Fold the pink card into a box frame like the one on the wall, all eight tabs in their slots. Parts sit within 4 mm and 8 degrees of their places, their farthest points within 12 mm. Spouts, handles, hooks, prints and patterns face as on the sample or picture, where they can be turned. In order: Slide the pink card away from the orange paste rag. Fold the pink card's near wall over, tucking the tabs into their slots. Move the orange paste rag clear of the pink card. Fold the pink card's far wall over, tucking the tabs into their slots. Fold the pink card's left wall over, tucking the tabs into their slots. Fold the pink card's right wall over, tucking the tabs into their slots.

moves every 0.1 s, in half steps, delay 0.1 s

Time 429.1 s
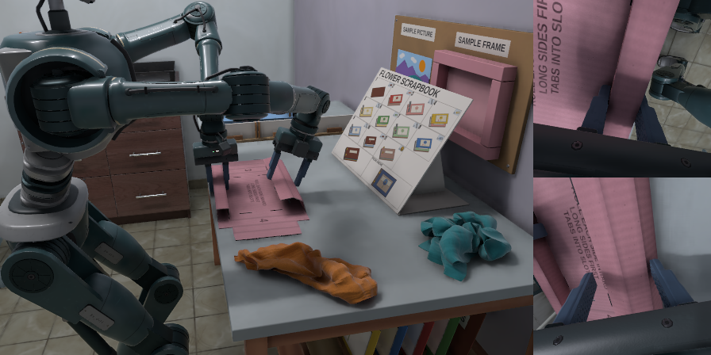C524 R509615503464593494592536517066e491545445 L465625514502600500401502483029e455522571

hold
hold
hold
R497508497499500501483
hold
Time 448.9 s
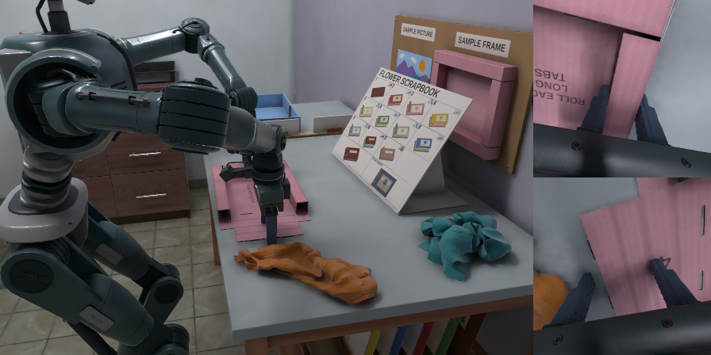C524 R499624456500600504484496599069e477539389 L483625536500600501485499599029e447534590

hold
R499508516 L499526501
R498508528501498501500 L497526503
R498504528
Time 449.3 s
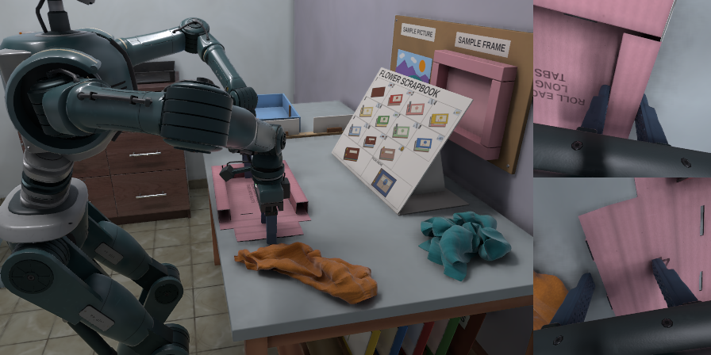C524 R499624457500600503484497599071e478539390 L483625536500600501485499599029e447534591

R498500517
R500490508
R500482508
R501496501
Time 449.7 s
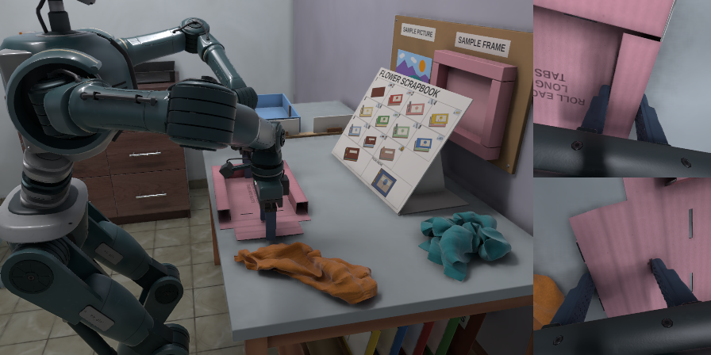C524 R499623459499600503483497599070e479539392 L483625536500600501485500599029e446534591

R503516494
R501518501
R499506510
R500496511504500501500
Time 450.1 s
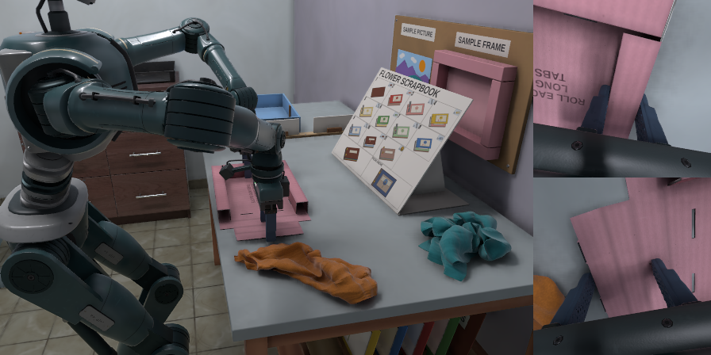C524 R499624459499600504483496599070e478540391 L483625536500600500485500599029e447534591

R502486507509500503500
R500476514513500501500
R499472521513500501500
R498474528511498503500
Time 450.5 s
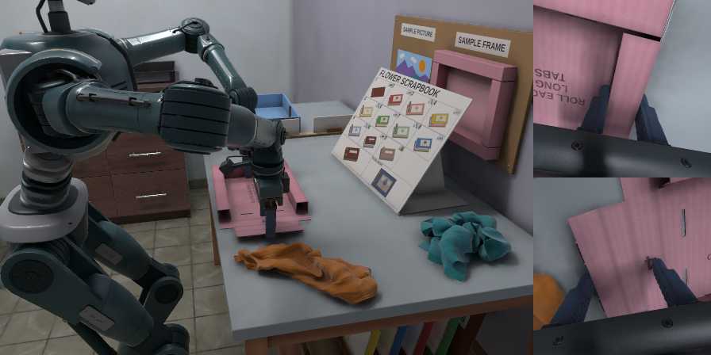C524 R499621459499600509484491598071e477539389 L483625536500600500485500599029e446534591

R495480534510498501500
R496490530
R499500516504500501500e504494507
hold
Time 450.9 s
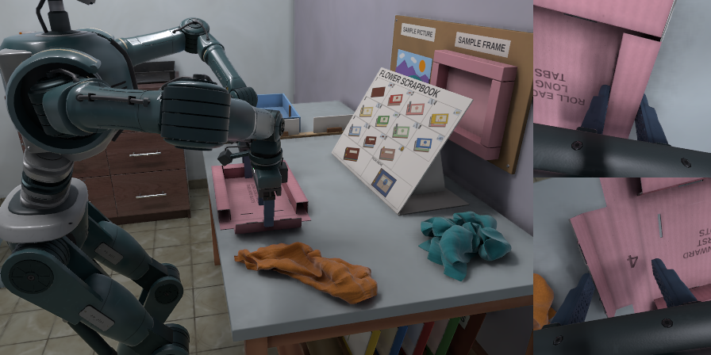C524 R498617464498599513483487598070e477538390 L483625536500600500485500599029e446534591

hold
hold
R503504500504500501460 L497528503
R503506497504500501460 L497530503
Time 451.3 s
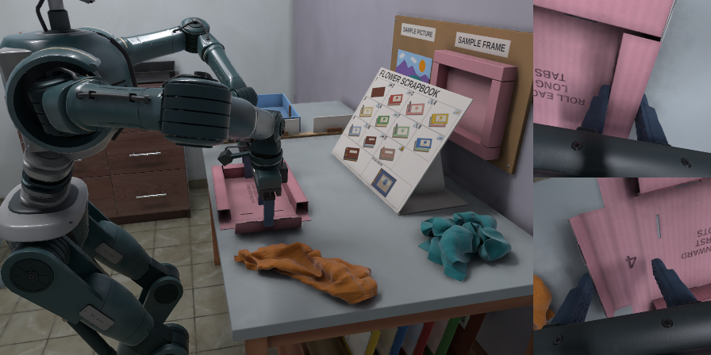C524 R498617464498599514483486597070e478537390 L483625536500600500485500599029e447533591

R505514491503500500460
R505522486497500500460
R505522480489500500461
R506520476480500498500
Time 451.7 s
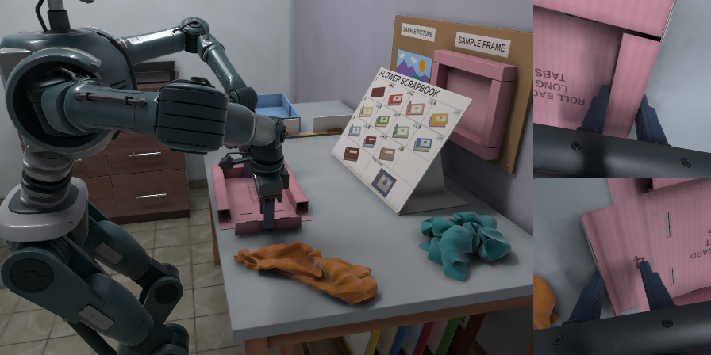C524 R498620461498599514483486598038e476539388 L483625536501600500485500599029e447533591

R507512479479500496500
R504504487483500498476
R504502496490500499500
hold
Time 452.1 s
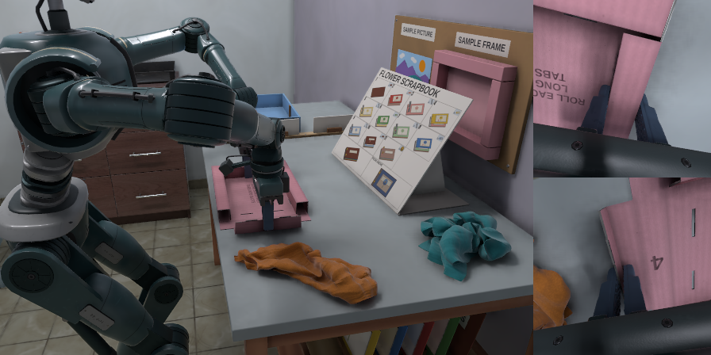C524 R499622458500600501483499598002e478538392 L483625536501600500485500599029e447533591

hold
R503500500494500500500
R500488506466500495500
R499476516440500490500
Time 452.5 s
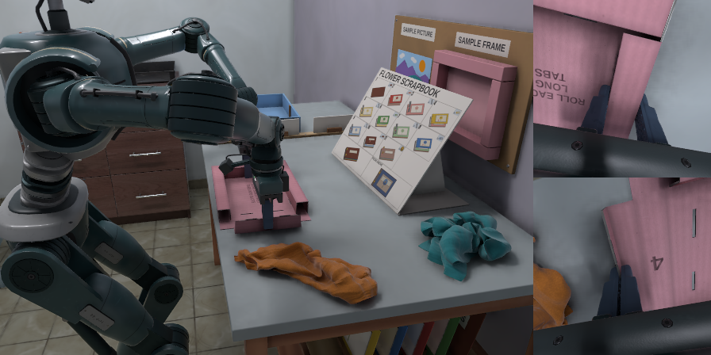C524 R499621458501600496483504598001e479537393 L483625536501600500485500599029e447533591

R496470530439500492500e550462642
R495472543452500493500e534476632
R493486551462500494500e523498621
R494500547467500494500e513506609
